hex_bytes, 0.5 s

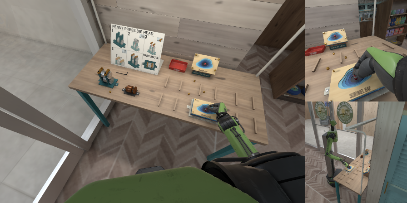R 355 714 406, -38 77 52, 78 -4 63, 0, tips 15 42 124, 18 51 126, 6 44 72, -10 40 64. Base. Head -8 58. Camera 782, 0 85 53, 100 0 0

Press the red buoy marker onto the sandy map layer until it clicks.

77A80283780F7E7823FFF8098597DA8127A47D68008027B980080E7C6800800800800800
